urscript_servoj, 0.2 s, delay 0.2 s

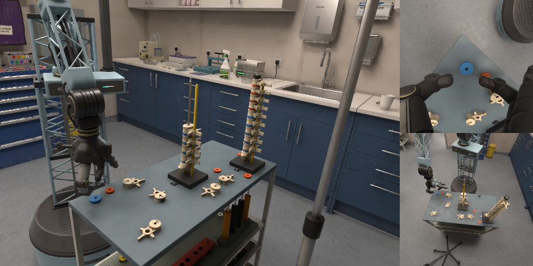R joints 14 48 15 104 -21 32 -133, 713 -33 61, -1 0 -100, -84 54 1, 49, tips 0 -37 159, 30 123 159, 0 35 161, -30 123 159. Torso joints 570. Camera 1521 -140 557, -79 49 -36, 50 86 6
servoj([0.2484, 0.8388, 0.2605, 1.8117, -0.3712, 0.5516, -2.3245])
rq_move(173)
set_thumb([0.000, -0.037, 0.159])
set_index([0.030, 0.123, 0.159])
set_middle([0.000, 0.035, 0.161])
set_ring([-0.030, 0.123, 0.159])
set_torso([0.570])

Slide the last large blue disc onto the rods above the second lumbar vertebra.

servoj([0.2422, 0.8503, 0.2547, 1.8132, -0.3770, 0.5326, -2.3154])
rq_move(174)
set_thumb([0.000, -0.038, 0.158])
set_index([0.030, 0.125, 0.157])
set_ring([-0.030, 0.125, 0.157])
